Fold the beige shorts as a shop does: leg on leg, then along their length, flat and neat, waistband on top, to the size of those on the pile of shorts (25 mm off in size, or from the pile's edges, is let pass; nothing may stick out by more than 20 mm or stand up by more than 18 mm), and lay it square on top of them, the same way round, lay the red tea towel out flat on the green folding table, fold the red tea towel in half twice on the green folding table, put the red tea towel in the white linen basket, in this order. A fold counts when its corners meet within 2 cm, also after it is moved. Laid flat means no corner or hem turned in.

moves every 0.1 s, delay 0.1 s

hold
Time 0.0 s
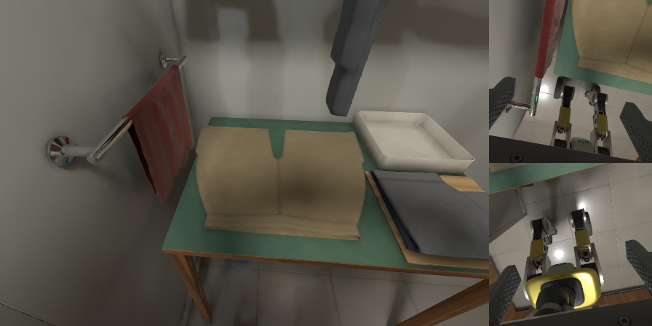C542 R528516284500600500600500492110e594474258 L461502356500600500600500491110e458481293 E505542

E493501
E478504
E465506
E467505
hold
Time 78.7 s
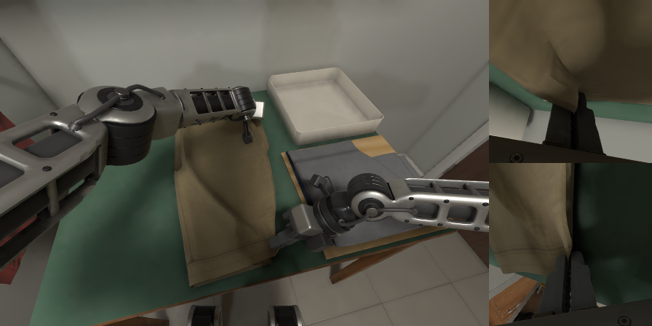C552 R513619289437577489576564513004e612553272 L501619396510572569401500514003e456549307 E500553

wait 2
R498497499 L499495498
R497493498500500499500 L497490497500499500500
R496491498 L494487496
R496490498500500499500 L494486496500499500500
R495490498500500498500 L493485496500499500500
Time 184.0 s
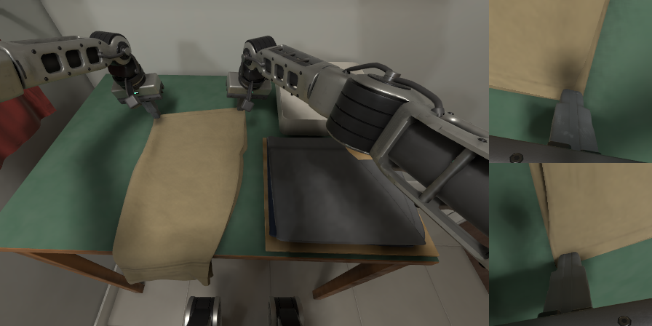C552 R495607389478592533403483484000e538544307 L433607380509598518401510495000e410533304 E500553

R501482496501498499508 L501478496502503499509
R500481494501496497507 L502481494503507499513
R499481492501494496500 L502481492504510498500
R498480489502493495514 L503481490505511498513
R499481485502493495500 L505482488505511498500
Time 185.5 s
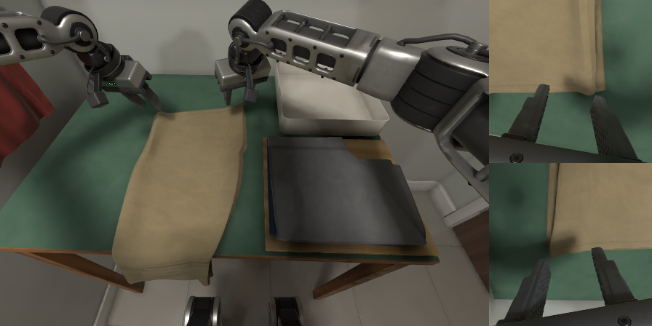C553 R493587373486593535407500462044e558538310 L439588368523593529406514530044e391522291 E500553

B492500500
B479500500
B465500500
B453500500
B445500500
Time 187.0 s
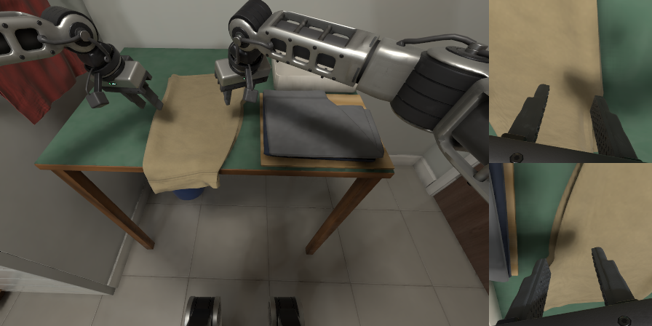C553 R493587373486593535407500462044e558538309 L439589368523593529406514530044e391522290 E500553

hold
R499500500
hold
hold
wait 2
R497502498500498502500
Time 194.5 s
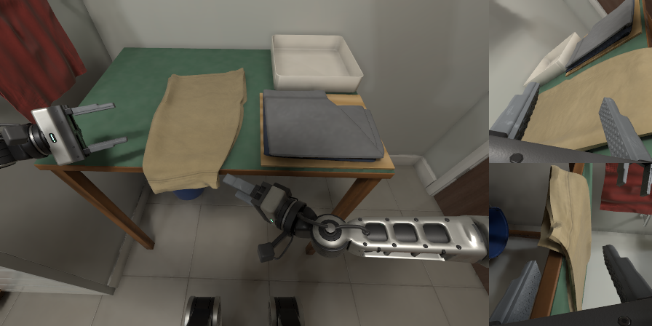C553 R491603316421520559470405491066e602570273 L431580342590505543522581446063e372541257 E500553

R499504501502500500500 L495497491495493486500
R499504501502500500500 L495498490496494488500
R499504501502500500500 L496500488504496496500
R500504501502500500500 L496502486512499505503
R500504501502500500500 L496505484515501509500
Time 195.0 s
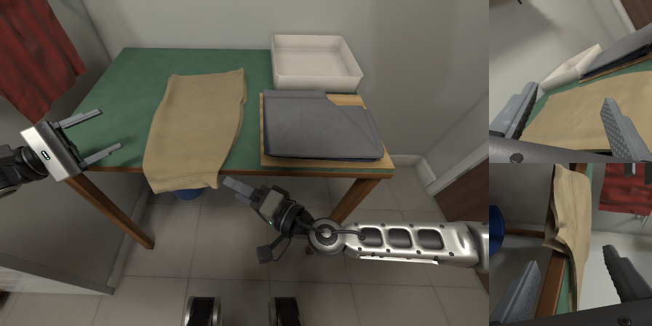C552 R491605317421517559470406487066e601572271 L428579336585491553541575448069e370541252 E500553

R499504500502500500503 L496507483515501510500
R499504501502500500500 L496509483515501510500
R500503501502500500500 L496510483515501510504
R500503501502500500500e498501502 L496512484514500509500
R499504501502500500500 L497513485514500509500
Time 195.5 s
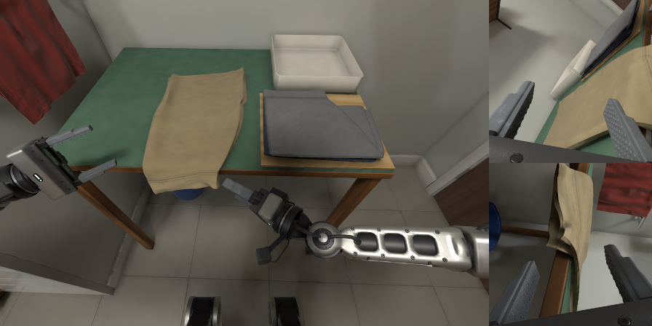C553 R490607317421515560470406484069e600574270 L425583327587492549524593472073e369539248 E500553

R499504502 L497514486514501509500
R499504501502500500500 L497514488514501509503
R499503500 L498514490513501509500
R499503501501500500500 L499514492513500508500e501502504
R500503501502500500500 L499514495512500508500
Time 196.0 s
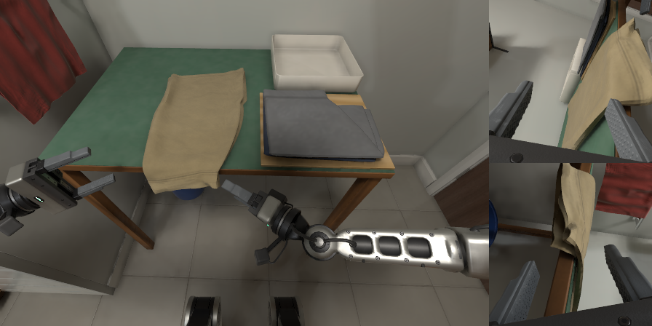C552 R490609318421513560470407481069e599575270 L424591321588494546508600497076e369540247 E500553

R500503501 L499514498512500507500
R499503501502500500500 L501515498512498505500
R499503501 L503516499513497503500
R500503501501500499500 L504517500513496502500
R500502501501500499500 L505518500512496502500
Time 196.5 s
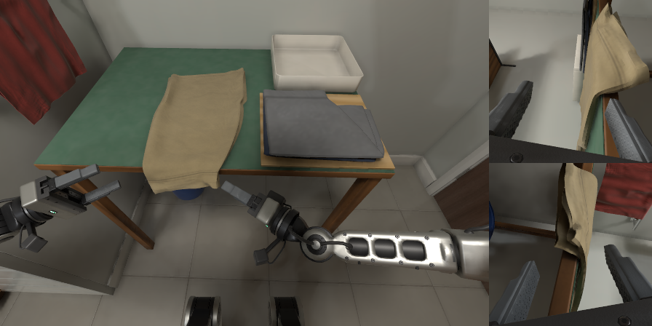C552 R490611318421511561470407478069e597576270 L425599319588492547498598521076e371545250 E500553

R499502501501500500500 L506518500511497502500
R499502501501500500500 L507519500510497502500
R499503501502500500500 L508519500510497502500
L508519499510497502500
R499502500 L508519500509497502500
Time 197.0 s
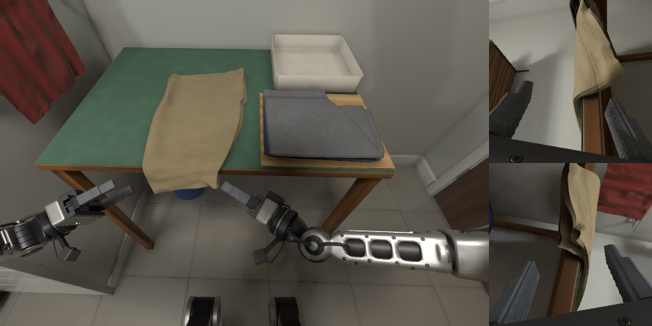C552 R489612319421510561469408475069e597577270 L428609319585485550493591541076e375556253 E500553

R500502501501500500500 L508518500508497501500
R500502501 L507517500508498501500
L506515500507498501500
R500501500 L504509500504499501500
hold
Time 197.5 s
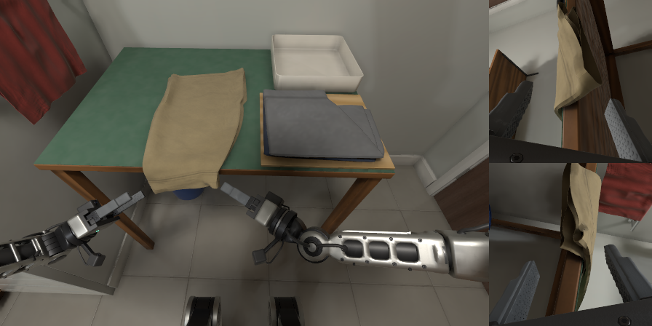C553 R489613319421509561469408475069e596577270 L432618319583479551489584553076e382567255 E500553

L500500500
hold
R499500500501500500500 L500501500501500500500
R497500501502501501500 L500502501503500500500
R495500503502501501500 L501504502505500500500
R493500504503500501500 L502505503506501499500
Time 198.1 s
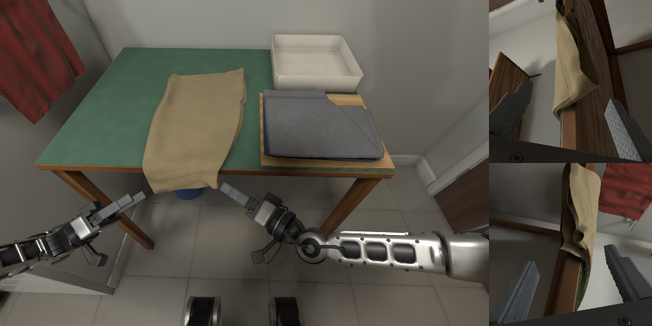C552 R488613320422508562470409473069e595578270 L432619319583477550489582556076e383568256 E500553

R492500505504500502500 L503505504508501499497
R490500505504501502500 L505503506509501499500
R488500505504501502500 L506501507510501500500
R488499506504501502500 L508500507510501500500
R487498507503500502500 L510499507510501499497
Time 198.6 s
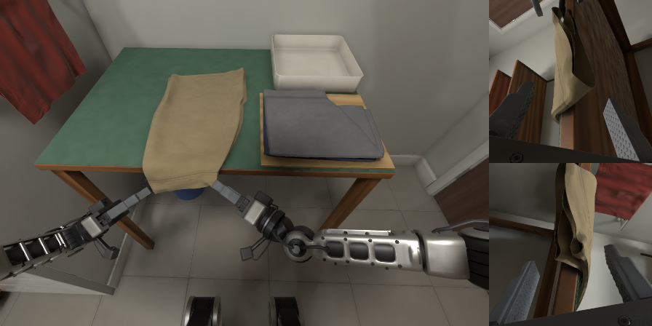C552 R483613322422501563472410467069e590581272 L434621322584469544491572569073e391576260 E500553

R487498506502500502500 L514497508508501499500
R488498506502500501500 L518495508505501500500
R489498504502500501500 L519494507503501501500
R490497504 L518494506503501501500
L511496504
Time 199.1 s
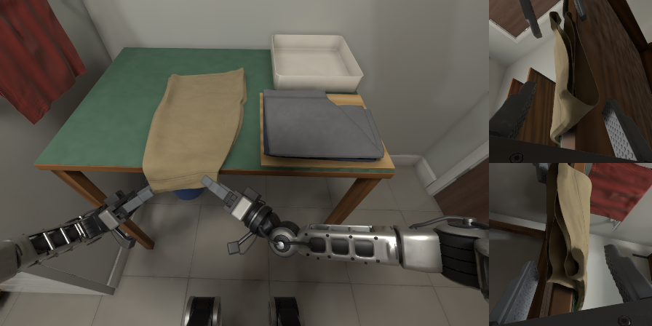C552 R476612325422496563475411463069e583583274 L443619326585464538492564577070e396579264 E500553

L504499501500500500497
L500500500500500500497
hold
hold
hold
R500500500500500500481 L500500500500500500482
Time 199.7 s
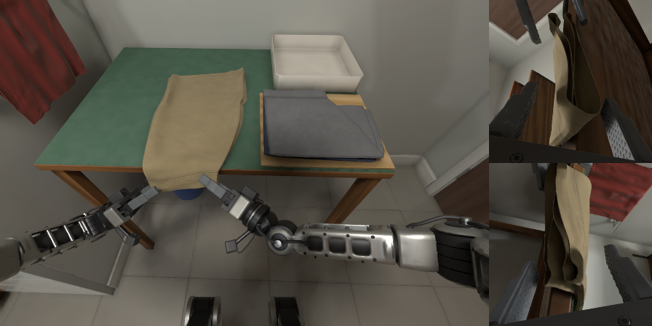C552 R475611326422496563475411463069e582584275 L445618327585464538492563578067e397579265 E500553

hold
hold
hold
R500500500500500500483 L500500500500500500484
hold
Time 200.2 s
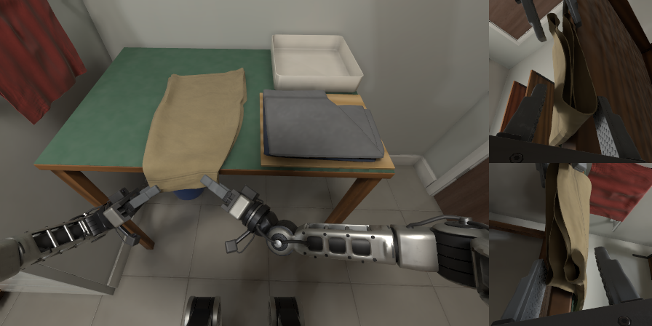C552 R475611326422496563475411463036e582584275 L445618327585464538492563578035e397579265 E500553

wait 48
R500500500500500500490 L500500500500500500490
R500500500500500500490 L500500500500500500490
R500500500500500500494 L500500500500500500490
L500500500500500500496
hold
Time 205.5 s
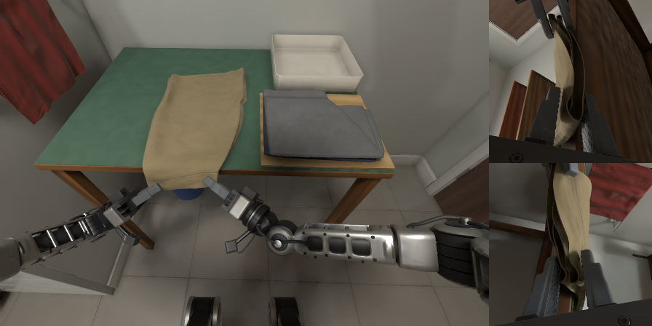C552 R475611326422496563475411463021e582584275 L445618327585464538492563578022e397579265 E500553

hold
R500500500500500500491 L500500500500500500490
L500500500500500500490
hold
hold
R500500500500500500495 L500500500500500500495
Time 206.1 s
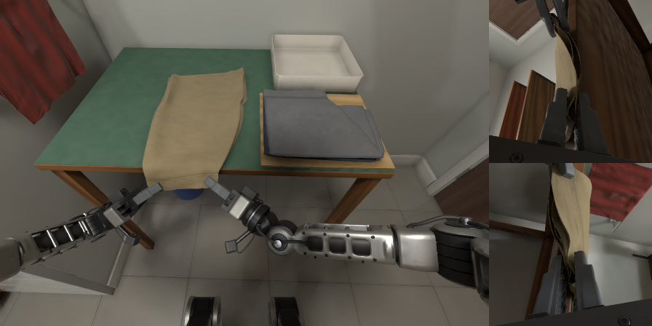C552 R475611326422496563475411463010e582584275 L445618327585464538492563578009e397579265 E500553

R500500500500500500495 L500500500500500500495
hold
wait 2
R500500500500500500490
hold
hold
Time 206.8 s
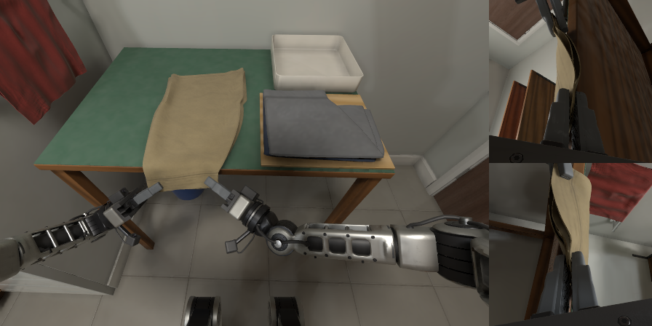C552 R475611326422496562475411463005e582584275 L445618327585464538492563578005e397579265 E500553

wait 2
R500500499498501501500 L500498499497500500500
R500499498496501502500 L500497499494501500500
R500497497495500502500 L499497498493501501500e488489498
R500497497495500501500 L500496499493501501500
R500497496494500501500 L500495498492501501500
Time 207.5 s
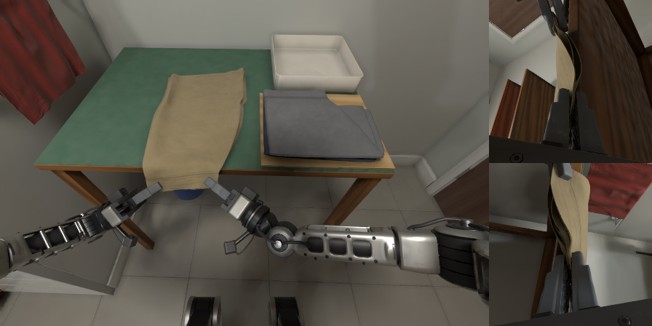C553 R475611325423497563477408467005e582584274 L445617326586467540493568573005e393576264 E500553

R499497496493500502500 L500495498491501500500
R499496495493500502500 L499495497491501500500
R499496495493500502500 L500494497490501501500
R500495495493500503500 L500493497490501501500
R500495495492501503500 L499493498489502500500
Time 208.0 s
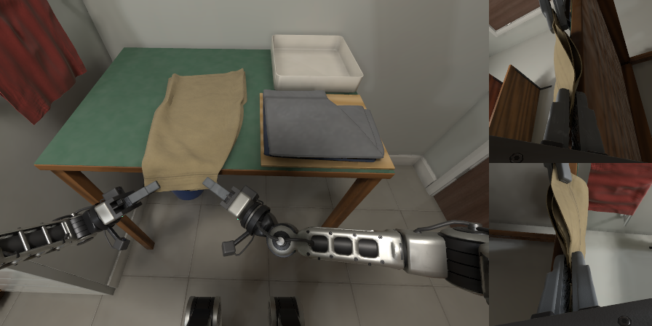C553 R475609323423502563480404479005e584584272 L445614325587475543493579561005e386569261 E500553

R500494495491501502500 L499494498488502500500
R499493494491500502500 L499493497488501501500
R499493494491500502500 L499492496488501501500
R499493495491501502500 L499492497488502501500
R499493495491501502500 L499492497487502500500
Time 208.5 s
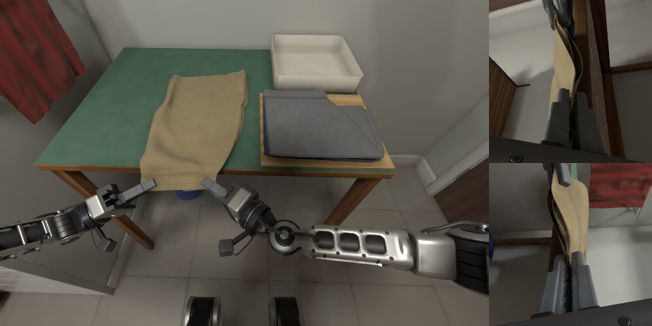C553 R475606321423509563484401495005e586583272 L444611323588486545493590542005e379561258 E500553

R499492495490501502500 L499492496486502500500
R499491495490501503500 L499491496486502500500
R498490495490501503500 L499491497486502500500
R498490496489502502500e500492512 L499491497486501500500
R498490495489502502500e500491512 L499491497486501499500
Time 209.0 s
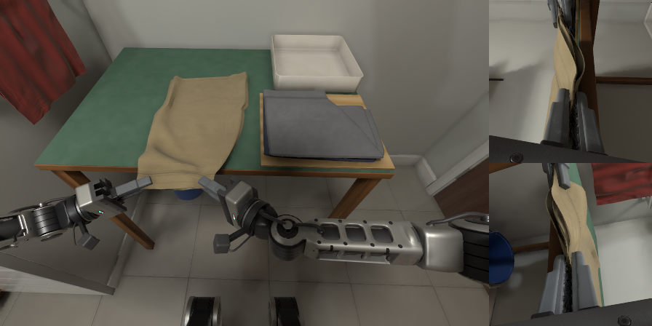C553 R474601318424517563489401513005e587581275 L444606322590498544493598518005e374552255 E500553

R498489494489501503500 L499490496486502499500
R498488494489501503500 L498489496485502500500
R498488494489501502500 L498489496485502500500
R497488493490501502500 L498489495485502500500
R498487492490501503500 L499489495486502500500
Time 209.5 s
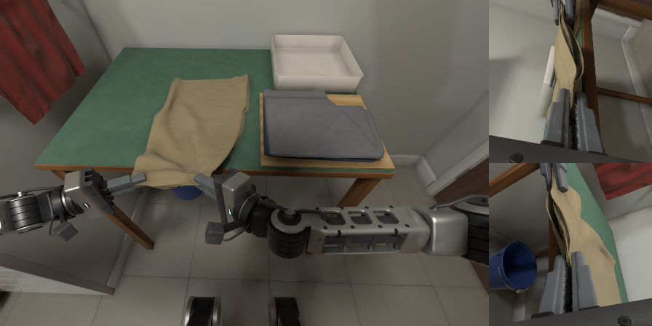C553 R473595316425527560493406533005e586576281 L443601320591509541494599491005e371544252 E500553

R498486491489502503500 L498488494486501499500
R498486491489502502500 L498486494485501499500
R497485491490501502500 L498485493485501499500
R498485491490501503500 L498485492486501499500
R498485491490502503500 L497484491487500498500
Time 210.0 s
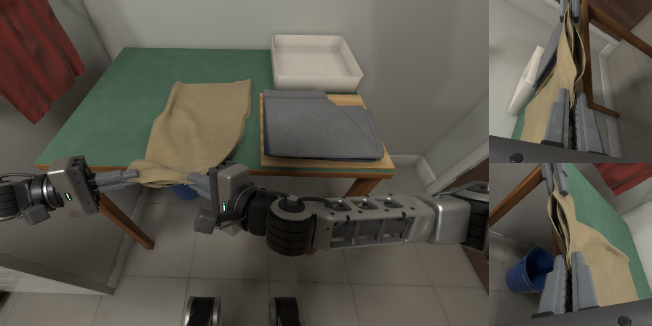C553 R471588311425535556498414551005e585574284 L442594317592519535494593464005e369536248 E500553

R498485492490502502500 L497483491487500498500
R498486492490501502500 L497483491487501499500
R498486493491500502500 L498483491487501499500
R498486493491500501500 L498483491487500499500
R498487493491500500500e495490511 L498484491488500499500
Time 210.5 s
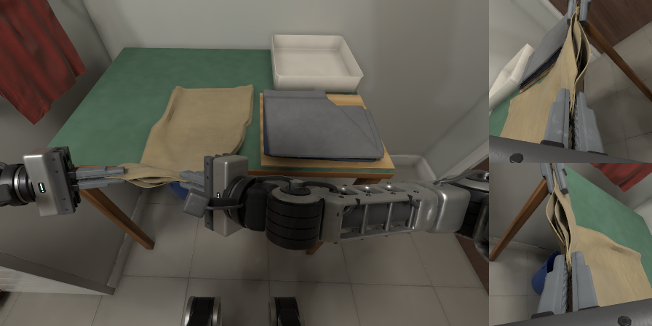C553 R470580307425541551503425566005e582571288 L441584312593525529496582443005e368529241 E500553

R499487494492500500500e495489511 L498484492489500499500
R499488495492500501500 L498484493489501499500
R499488494492500501500 L498485493489501500500
R499489495492500500500 L499486493490501500500
R499489495493500500500 L499486493491500500500
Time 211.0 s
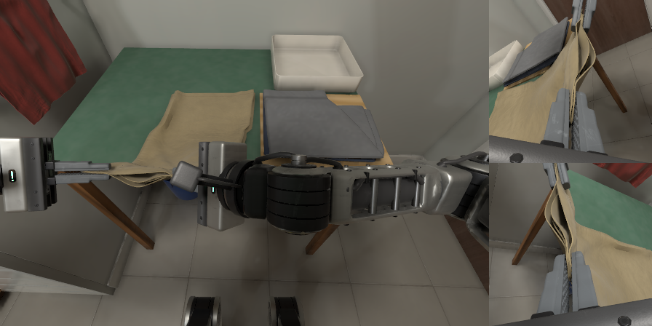C553 R470574304424548544504436576005e579567293 L439576307593530522496568427005e367525235 E500553

R499490495494500500500 L499487494492500499500
R500490495494500501500 L499488495492500499500
R500491496494500501500 L499488495493501500500e500500494
R500492497495500500500 L499490495494501500500
L500494497496500500500
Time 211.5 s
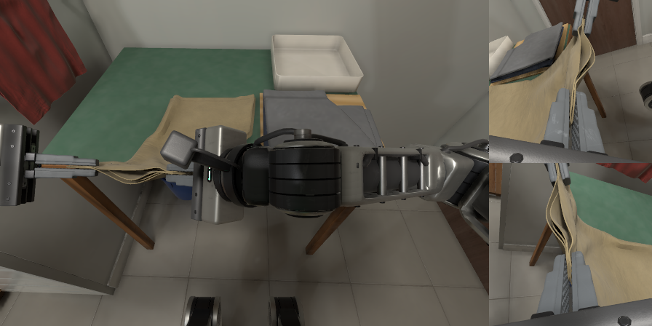C553 R469568301424552538504445584005e577563296 L439569304593533517496556417005e368522232 E500553

R500499500499500500500
R500500500
hold
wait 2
R498497499499500500500 L498497499499500500500
R496494498498500500500 L496493499498500500500
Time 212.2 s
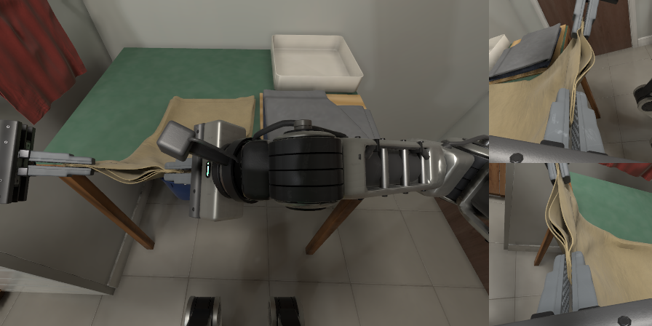C553 R469567301424554537504447585005e577563297 L439567304593533516496553415005e368522231 E500553

R494491497497500500500 L494491498498500500500
R494490496497500500500 L493490498497500500500
R494491497497500500500 L494491498497500500500
R495493498 L495493498
R497496499 L497496499499500500500
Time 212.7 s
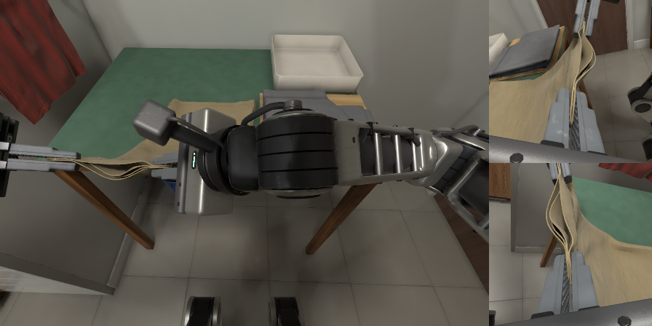C553 R466563300424555534504451587005e572560300 L436563303593534515496549413005e368521228 E500553

R499498499
R500499500499500501500
hold
hold
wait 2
B492500500
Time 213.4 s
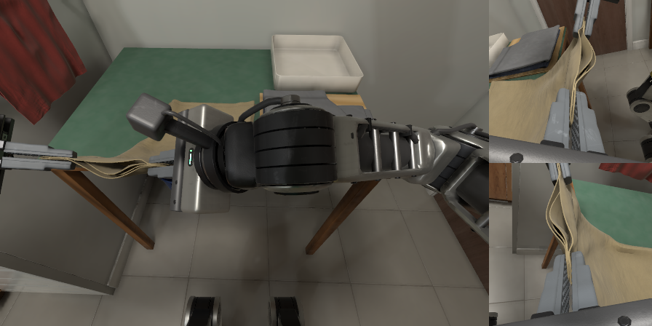C553 R465562299424555534504452588005e571560300 L435562303593534515496549413005e368520228 E500553

B477500500
B463500500
B458500500
B464500500
B480500500
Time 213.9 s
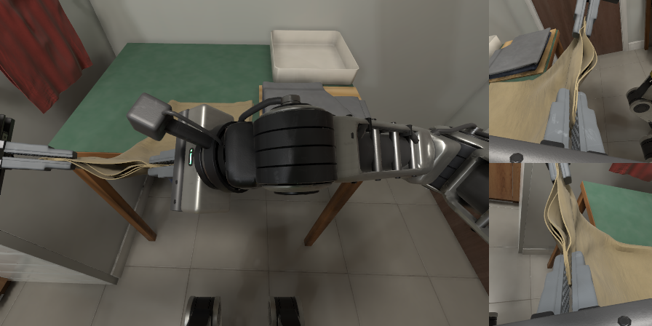C552 R466562299424555534504452587005e571560300 L435562303593534515496549413005e368520228 E500553

hold
hold
hold
hold
hold
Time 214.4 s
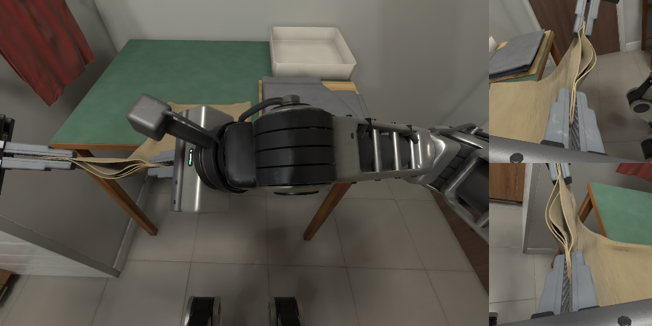C553 R465562299424555534504452588005e571560300 L435562303593534514496548413005e368520228 E500553

hold
hold
B504500500
B515500498
B529500496
B542500495
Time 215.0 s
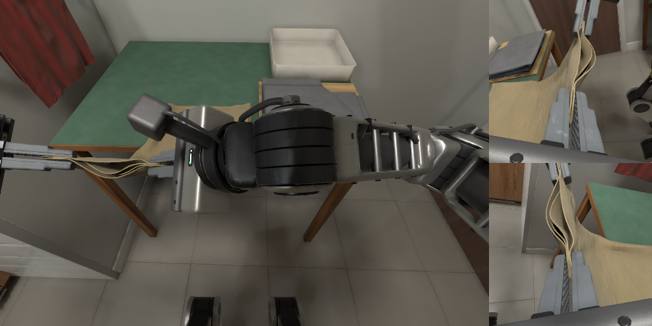C552 R466562300424555534504452587005e571560301 L435562303593534515496549413005e368520228 E500553

B552500495
B558500494
B560499493
B558499493
B553500494
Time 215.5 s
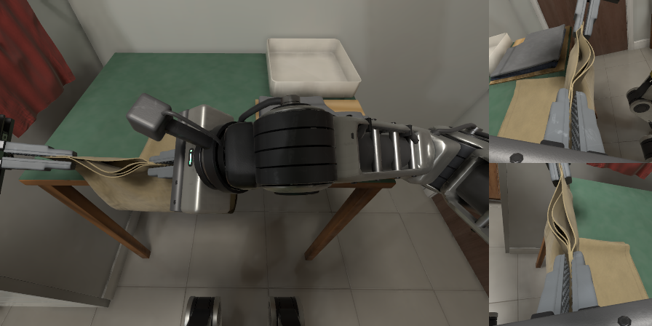C553 R466562299424555534504452588005e571560300 L435562303593534514496548413005e368520228 E500553

B544500495
B531500497
B517500498
hold
hold
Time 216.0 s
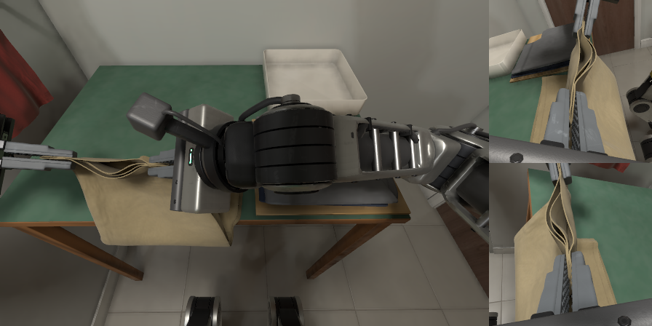C553 R465562299423555534504452588005e571560300 L435562302593534514496548413005e368520228 E500553

hold
hold
hold
hold
hold
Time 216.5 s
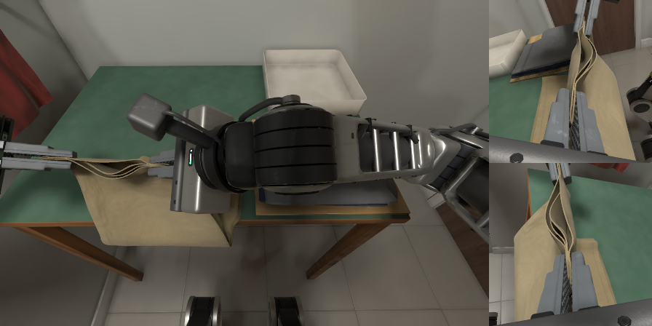C553 R466562299424555534504452588005e571560300 L435562303593534515496549413005e368520228 E500553

hold
hold
R500499500498500500500 L500499500497500500500
R500497501495500500500 L499497500495499500500
R499497502494499501500 L499497501494499500500
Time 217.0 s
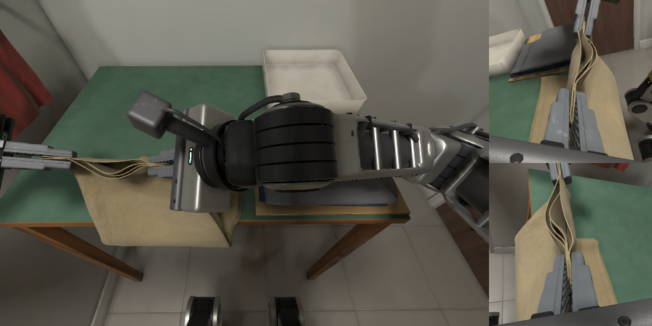C552 R466561299424556533504454589005e571560300 L435562303593535514496546411005e368520228 E500553

R499498502493499501500 L499497501493500500500
R499498503493500500500 L499497501492500500500
R499498503492499500500 L499497502492499500500
R499498503492499501500 L499498502492499500500
R499498505492499501500 L499498503491499500500
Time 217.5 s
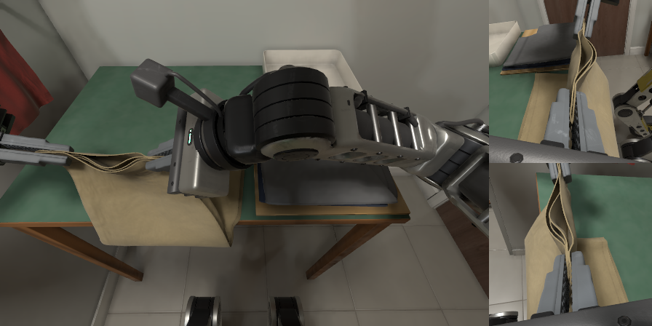C552 R465560301423559524503466594005e571559301 L435560303592537510497534406005e368521230 E500553

R499499505491499500500 L499499504490499500500
R499499505490499500500 L499500504490499500500
R500499506490499501500 L499499505489499500500
R500499507490500501500 L499499506489499500500
R500501508489500501500 L500501507489499501500
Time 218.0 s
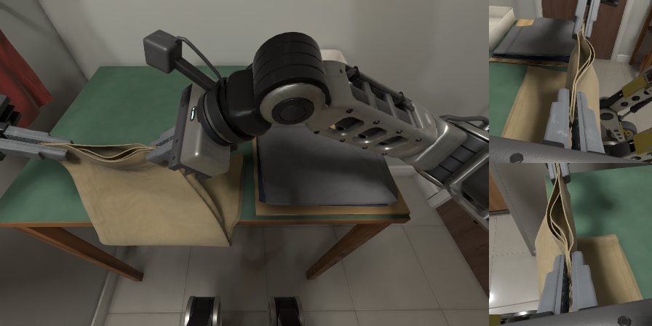C552 R465560304422561512502483598005e572558301 L434560306592538505499515401005e368523234 E500553

R499501509489500501500 L500503508488498501500
R500504511489502500500 L500506510488497500500
R500508512489503500500 L500509512488496500500
R500512514488503500500 L500513514488496501500
R500515516488504500500 L500517516488496501500
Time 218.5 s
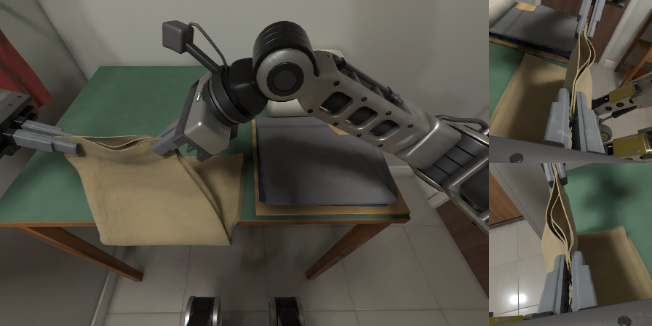C552 R465562310421562501505504600005e572559300 L434563311592540500504493400005e368527241 E500553

R500518517488504500500 L500520518488496501500
R500520517488504501500 L500521519487495501500
R500521518488504501500 L500520519487495501500
R501521519488504500500 L500520519487496502500
R501520519488504500500 L500519518487496502500
